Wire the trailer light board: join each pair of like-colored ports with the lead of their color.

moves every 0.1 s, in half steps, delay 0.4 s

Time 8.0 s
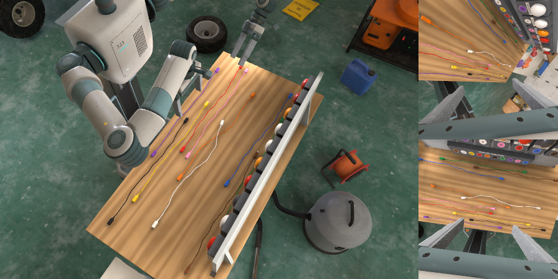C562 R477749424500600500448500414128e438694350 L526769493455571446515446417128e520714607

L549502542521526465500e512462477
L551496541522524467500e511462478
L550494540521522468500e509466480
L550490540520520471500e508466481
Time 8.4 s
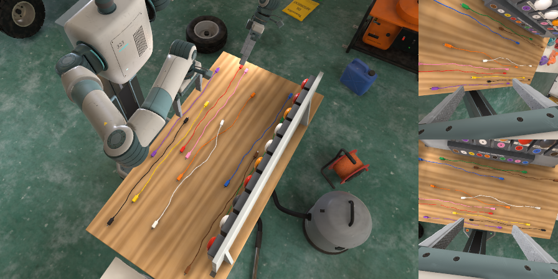C562 R477748424500600500448500414128e438694350 L534773500464586463486456411128e523708603

L546488538519518472500e504468486
L544484536517516476500e504472486
L542482533517514479500e504474486
L538482531515512480500e503474488
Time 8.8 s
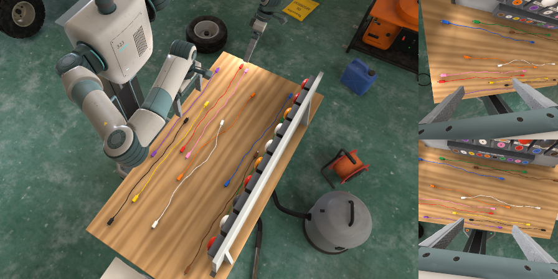C562 R477749424500600500448500414128e438694350 L541773507475594476469469410128e524702601

L534482527515512483500
L530482525513510484500
L525482521512508486500
L521484519511506488500e502482490
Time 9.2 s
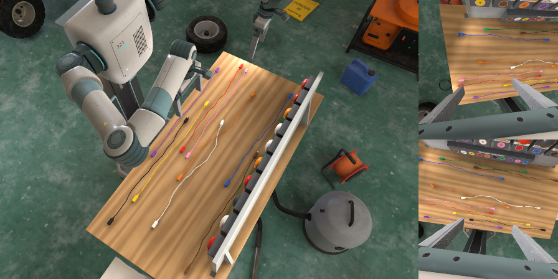C562 R477749424500600500448500414128e438694350 L550771514488599489456484412128e524698599

L515488516508506491500e502484490
L512490511507504492500
L506492508
hold
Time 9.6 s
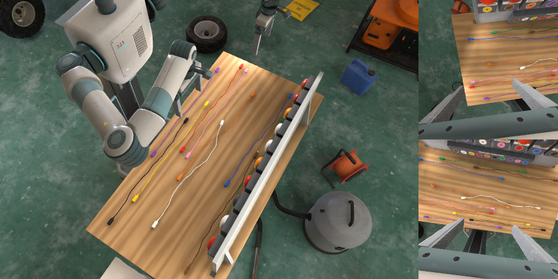C562 R477749424500600500448500414128e438694350 L555768518496600496450495413128e524695598

hold
hold
hold
hold
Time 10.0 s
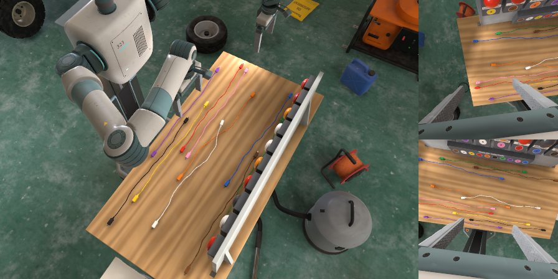C562 R477749424500600500448500414128e438694350 L558767520500600500448500414128e524693598

hold
L493496498
L493494498
hold
hold
L496498498
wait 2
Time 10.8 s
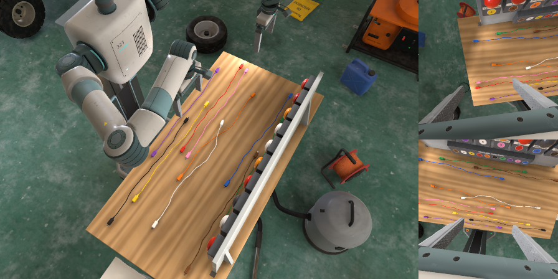C562 R477749424500600500448500414128e438694350 L558767520500600500448500414128e524693598

R510524487495512494460 L511524494497490493460
R523552474493522488460 L526550487493478485460
R537582463486534483460 L539574482490468478460
R542594456485538481460 L545584479487464474460
R545600454482540481464 L548588480488462472460e514546492
R545602451481542479500 L549588481489460470481e517542486
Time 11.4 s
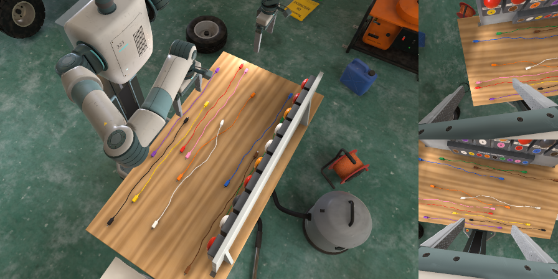C562 R477749424500600500447500415108e438694350 L558767519500600500449500414120e524693598

R544600452479542481500 L549586481492460471500
R542600451478542482500 L547586482493460469500
R542600451478542485500 L547586482493462469500
R543600448478542485500 L549586484495462468500
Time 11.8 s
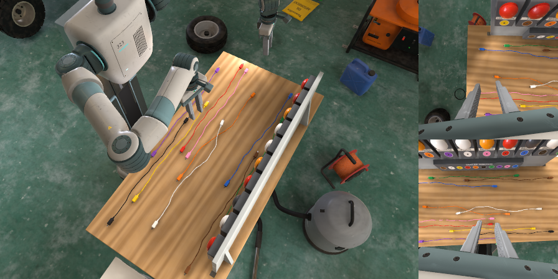C562 R484763417509599491431499427032e438701349 L565780517514599496467500406041e525698598

R541600449476542486500 L550586486498462468500
R538600449474542487500 L548586487501462469500
R540600450473542488500 L546586487501460469500
R537598450474542490500e545560546 L547584488503460469500e545552403
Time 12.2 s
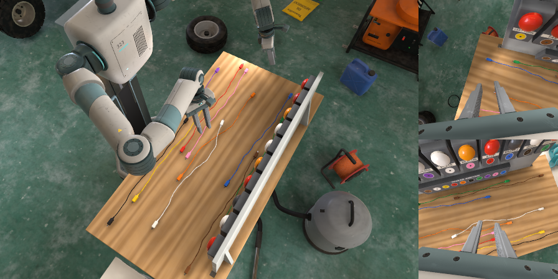C562 R492780409514596476416499446032e442710350 L574795514531595497489501401032e529704593

R538598452474540493500e552540556 L547584488503460469500
R535596451472540494500e554538562 L547584488506462469500
R535596451473540496500e552550566 L546588487507460471500
R535598451473542496500e548568569 L547594482510460474500
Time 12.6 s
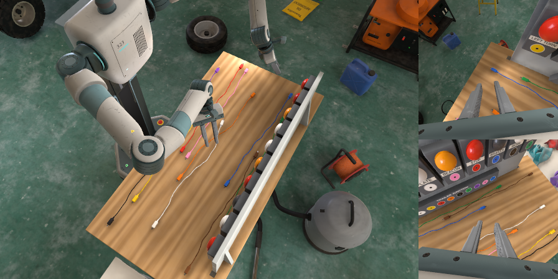C562 R499797401513591460405499468032e449721356 L582810512546589506511501401032e535712583

R534600453474542500500 L548596474510460477500
R534602453474542500500 L548598467509462483500
R533606455478542502500 L541588465506468488500
R532606459483542501500 L532572467502476493500
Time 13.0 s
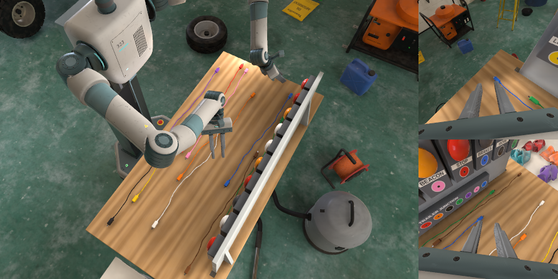C562 R506813393504583445400499491032e457728365 L591824510557579520533500406032e542721565

R525598464488536502500 L520544477500486497500
R517582473494530499500
R510554484499518498500
L497498500
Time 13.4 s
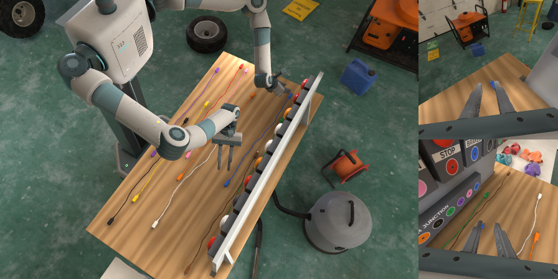C562 R512831386489574434401499516032e464742378 L599841506559572537553501415032e543737544

hold
hold
R497500500
R497500500500500500500
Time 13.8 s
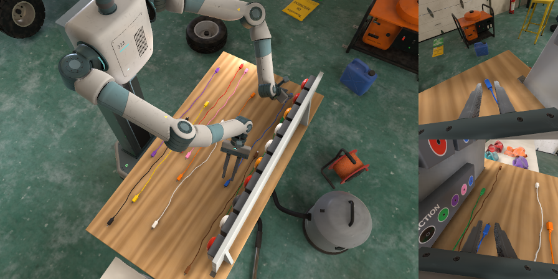C562 R516845381476570433406500534032e467754392 L602847503557571541558500419032e542742536

hold
hold
hold
hold
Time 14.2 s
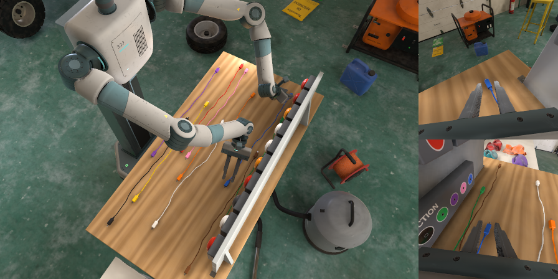C562 R516846380475571434406500535032e467755393 L602847503557571541558500419032e542743536

R496496501
R494496499
hold
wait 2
R493520495500502500500 L510518510500490497500
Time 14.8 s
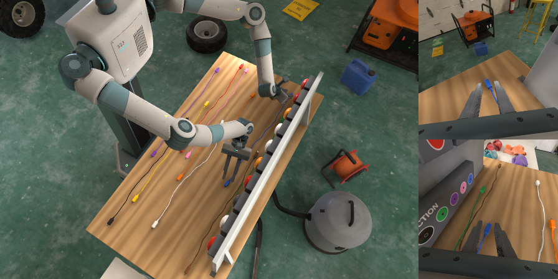C562 R517847380475571434406500535032e467755393 L602847503557571541558500418032e542742536

R493542491499504498500 L523540520500482497500
R491554489 L529552523500482500500
R494546489499504498500 L526544520500488500500
R494528492502502499500 L516526513
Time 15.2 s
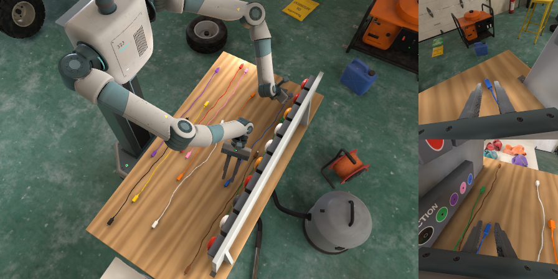C562 R516846380475571434406500535032e467755393 L602847503557571541558500419032e542742536

R495512497
R494502499
hold
hold
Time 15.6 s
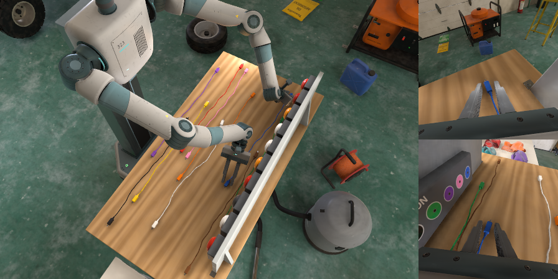C562 R516854378474570434407500537032e466760396 L607855507554571546565500424032e540749532

R497498500500500500468 L497498500500500500468
hold
hold
hold
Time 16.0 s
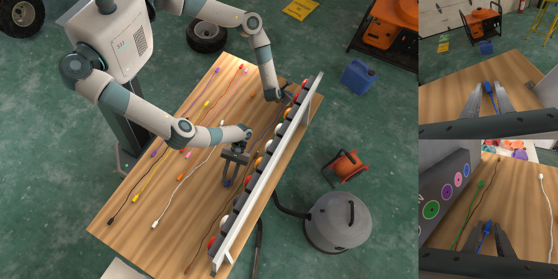C562 R515855378474571435407500537032e466761397 L607856507554571546565500424032e540750531

hold
hold
R483472501 L483470501
R463444502 L464444503
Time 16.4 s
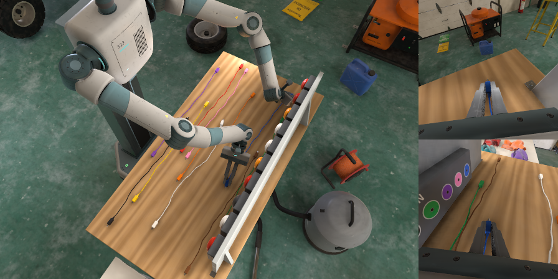C562 R515856378474571435407500537014e466761397 L607856507554571546565500424014e540750531

R434422501 L436420503
R407420503 L408420504
R383440504 L384440506
R369466505e454472417 L371466508
R361494506e456484433 L364496509
R364516506e459498448 L365516508
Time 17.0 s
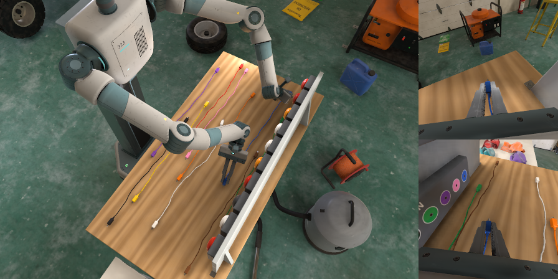C562 R511849379475571434407501537014e464756388 L603849507554571546565500424014e541745536

R384544506 L387544506
R411564504 L414564505
R442568501 L444568504
R464558500 L466558502
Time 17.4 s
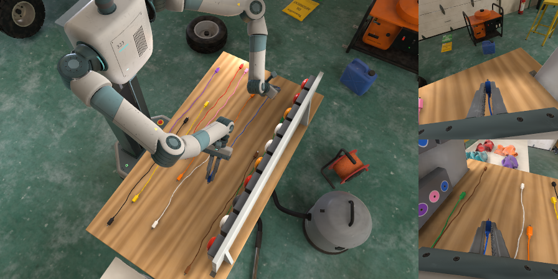C562 R492842379475571434407501536014e457750373 L584842508554571546565499424014e543740543

R482536499 L481536502
R488518502
hold
hold
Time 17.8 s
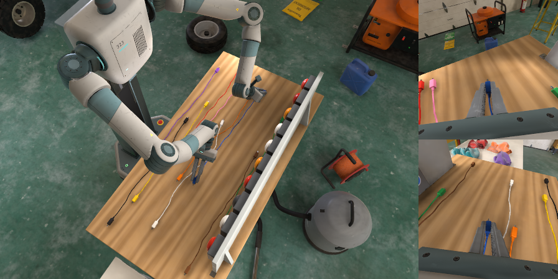C562 R476851380474571434407500537014e451754369 L568851508554570546565500424014e541747541

hold
L499498498
hold
hold
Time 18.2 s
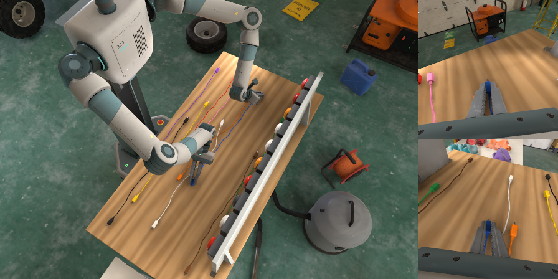C562 R474855380474571435407500537014e450757369 L566856509554571546565500424014e540751540

R499500498500500500518 L497498500500500500518
hold
hold
R498498501
R498482501 L497484500
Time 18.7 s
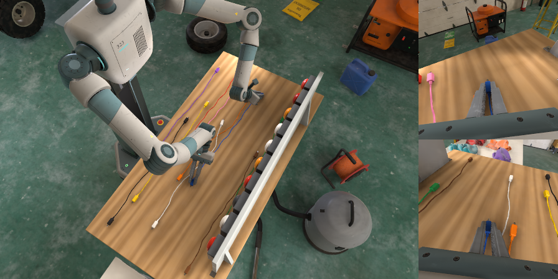C562 R474855380474571435407500537014e450757369 L566856509554571546565500424014e540751539

R498454501 L497456500
R504424489500496500500 L502426490500502500500
R516404469500492500500 L506406472500506500500
R533410443500484500500 L515408445500510500500
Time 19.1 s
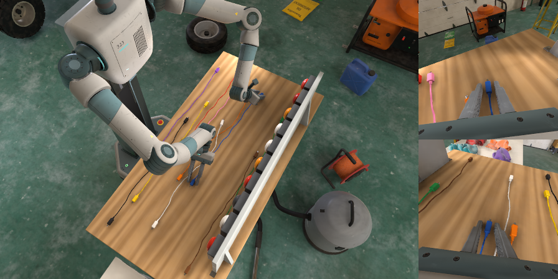C562 R474856380474571435407500537032e450757369 L566856509554571546565500424032e540751539

R554432413500476500500 L524428414500514500500e512456447
R566458393500470500500 L531452391502518499500
R573474383498466501500 L537470376502520499500
R580484382497468500500 L537484373502518499500
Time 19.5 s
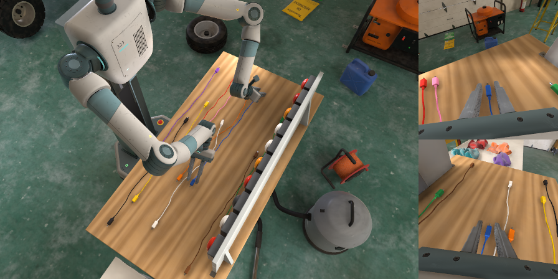C562 R475846379475571434407500535032e450751366 L567847507554571546564500424032e541745541

R585494388499472498500 L541498375500514500500
R589510403499480498500 L541516385
R592530423 L543534397499502498500
R587546448500500500500 L538546413499494498500
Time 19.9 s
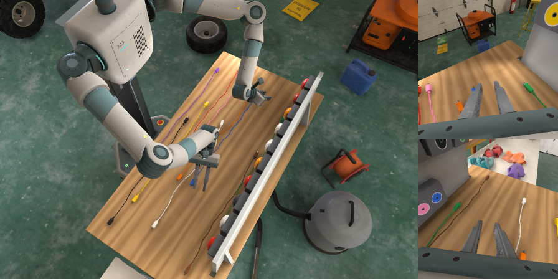C562 R485837363485571431402500521032e448740359 L572837492558571541557500418032e543739532

R574554471500506500500 L533550433499490498500
R552544489500508497500 L523540456499490498500
R529526497500506497500 L511524478
R510510502 L502508493
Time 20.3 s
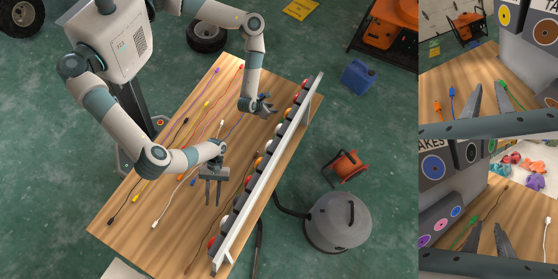C562 R500838347494571429400500509032e448737358 L579839472560570538553501415032e540742516

hold
L498498501
hold
hold
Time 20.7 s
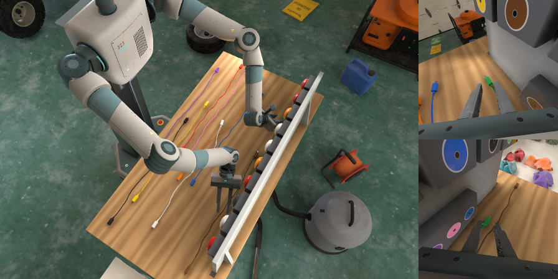C562 R510846342491571430401500512032e454745366 L584846463558570541557501418032e535749504

hold
L500498503
R498498504 L501498504
hold
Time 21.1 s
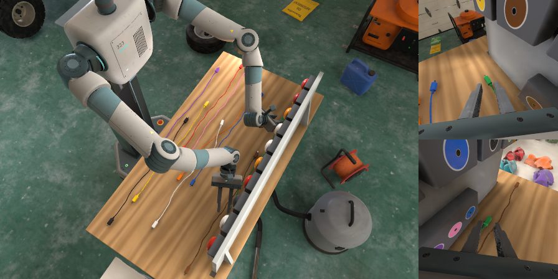C562 R511846343491571430401500513032e454745367 L584847463558570541557500418032e535749504

hold
hold
L498498501
hold
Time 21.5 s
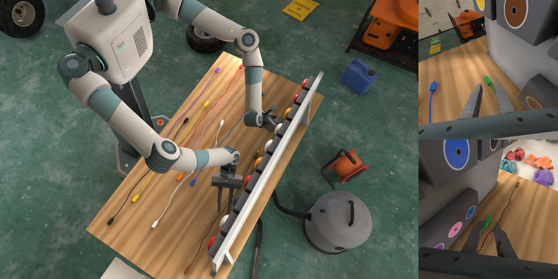C562 R511847343491571430401500513032e454745367 L584847463558570541557500418032e535749504

R498502497500500500504 L501500502500500500504
R496518483500504500500 L512512511498498501500
R494536464500508500500 L523526520498494501500
R493544457500508500500 L531536526
R494540461 L533538525
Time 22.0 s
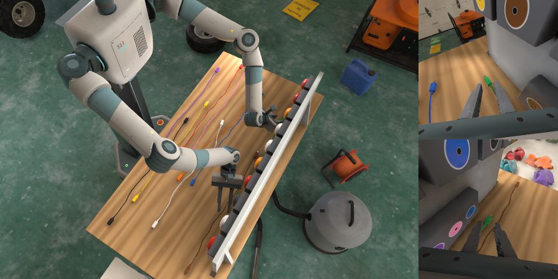C562 R511847343491571430401500513032e454745367 L584847463558570541557500418032e535749504

R496524475 L527532522500498500500
R496510488 L522524518
hold
L503506507
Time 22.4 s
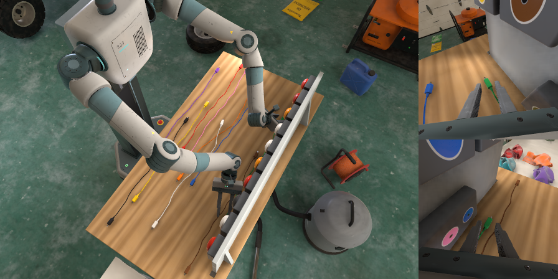C562 R510852338488571431401500517036e454749369 L588851466557571542559500420036e534751504

hold
L498498501499500498464
hold
hold
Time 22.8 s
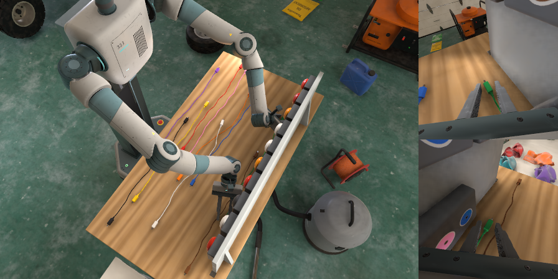C562 R510855335488571430401500517036e453752370 L592856469556571542560500420036e532755504

hold
R497498500500500500464
hold
hold
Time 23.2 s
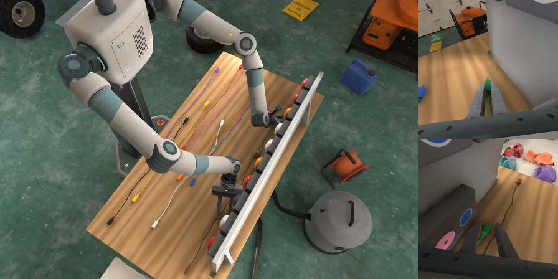C562 R510855335488571430401500517036e453752370 L592856469557571542560500420014e532755504

hold
hold
hold
hold
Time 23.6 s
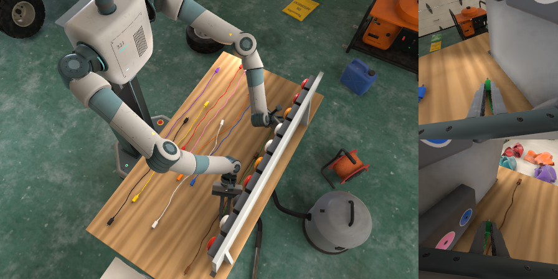C562 R510855335488571431401500517014e453752370 L592856469557571542560499420014e532755504

hold
hold
L496496501
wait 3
R492476506 L489468506500502500500
R487452513500498500500 L479436509500506500500
R479422519500494500500 L467400513500508500500
R475404523500494500500 L457378517501510502500
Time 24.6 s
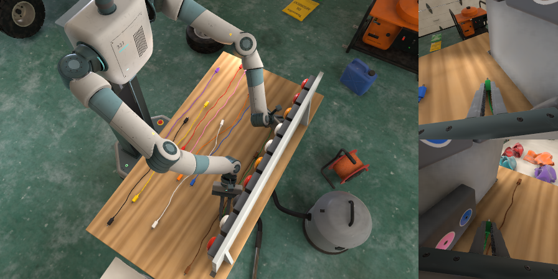C562 R510855335488571431401500517014e453752370 L592856469557571542560499420014e533755505

R472394525500492500500 L453366518501510502500
R472390525500492500500 L450362514501510502500
R470390524498490501500 L443368499500514500500
R468390521498488501500 L436378477500522500500
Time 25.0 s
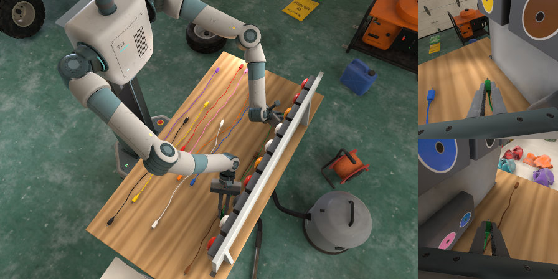C562 R508847337490571430401500515014e452747366 L589846470558571540557499418014e537749510

R465396508498480501500 L427404443502530499500
R461404493500474500500 L421430414503536500500
R461422477500466500500 L417460390503540500500
R464440468501464502500 L418478376500542500500
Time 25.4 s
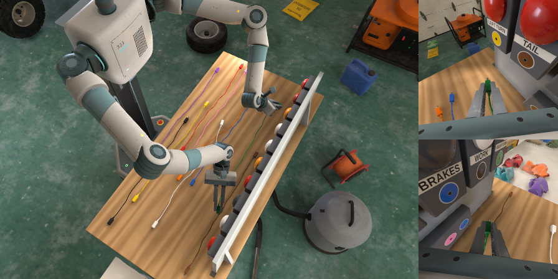C562 R504830341494571430400501509014e448733357 L581824471561571535551499414014e543733519

R467458462501462502500 L418492371500544500500
R470468460500462500500 L420496372500544500500
R472476458500460500500e413476455 L420498372500546500500
R473480457500460500500e403496455 L420498372500544500500
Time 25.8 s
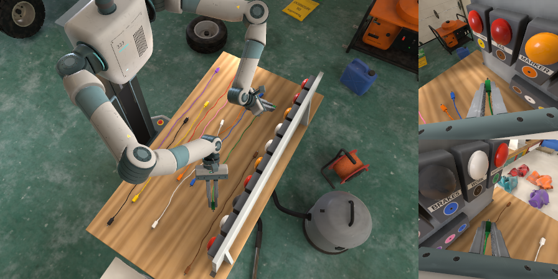C562 R498815340505571429400501493014e439720348 L569813457567571523532500405014e543725515

R475484456500460500500e395498456 L419496370498544501500
R475486456500460500500e388512459 L418496371498544501500
R475486456499460498500e383512463 L418494371498546501500
R473490457499460498500e380522468 L418498371500546500500
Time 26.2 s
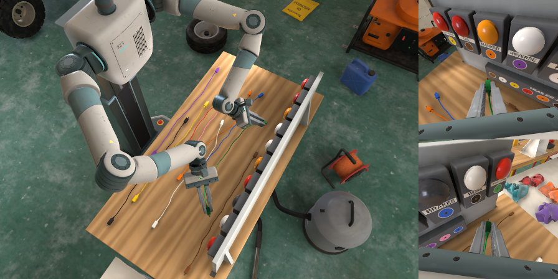C562 R494810333520571433404500472014e426713340 L556813435570571506508500400014e539724502

R475486459499460498500e378520472 L419496373500544500500
R475486459500460500500e378522479 L419498373498544501500e468504451
R475488459500460500500e382522490 L422508373498544501500e453508432
R478488456500460500500e387520493 L433524377498542501500e452520436
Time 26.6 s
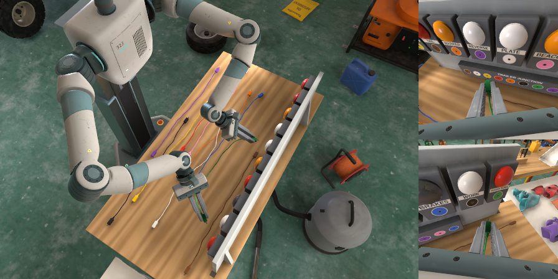C562 R490809325535571439413500451014e407713332 L543813414569571488483500401014e534724489

R481488454499460498500 L459556394499532498500
R487490449499460498500e419504501 L491586418500522500500
R505492445499464498500e453502502 L521608443
R522496444500470500500e481508502 L536612461498506501500
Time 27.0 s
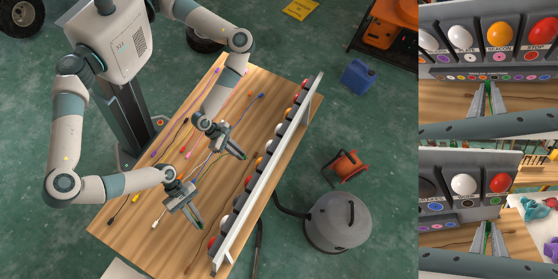C562 R486807318547571448426500433014e387716328 L531813392564571472459500409014e527725478

R537498450 L537600476
R538502462500490500500 L532580485
R528502480 L521550494
L511524501
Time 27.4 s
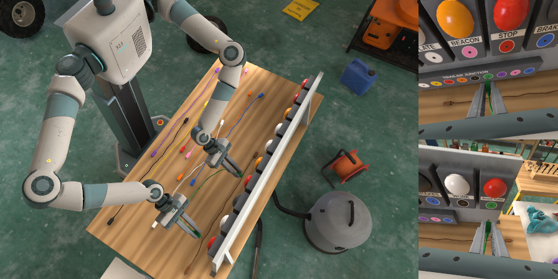C562 R485806309558571460442500418014e372718328 L529827378560572465449501414014e519733469

R503496500
hold
hold
hold
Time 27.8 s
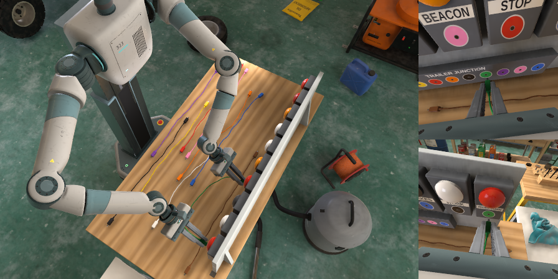C562 R491807303560571464448500415014e374718328 L534840374560571464448500415014e515744467

hold
hold
R499496506 L499498506
hold
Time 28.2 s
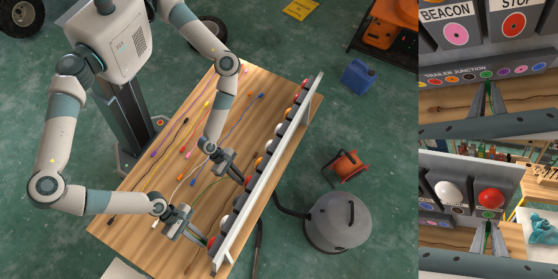C562 R491807302560571463448500415014e375718328 L534840375560571464448500415014e514744467

hold
hold
L500498503
hold
hold
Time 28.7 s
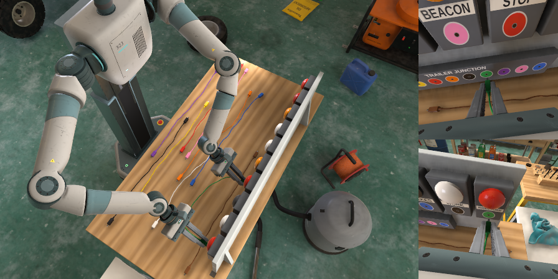C562 R491807303560571463448500415014e375718328 L534840375560571464448500415014e515744468

R507496499 L504498499
R515496496 L512496496
R521496494 L517496492
R524496491 L521498491
R527496486497500500500 L527498486
R533496481 L532498482
R529496485 L530496483
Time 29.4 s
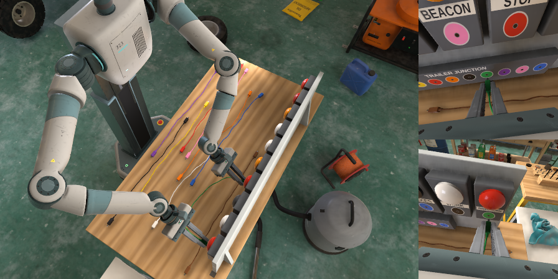C562 R492806302560571463448500415014e376718328 L535840375560571464448500414014e514745468

R526496484
L520498489
R515496490 L515498490
R507496497 L507496497
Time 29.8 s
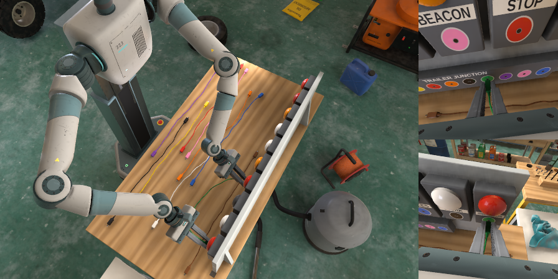C562 R495807300560571463448500415014e380718328 L538840373560572464448500414014e513745467

R498496501 L498496501
R497496502 L497496502
hold
L498496504
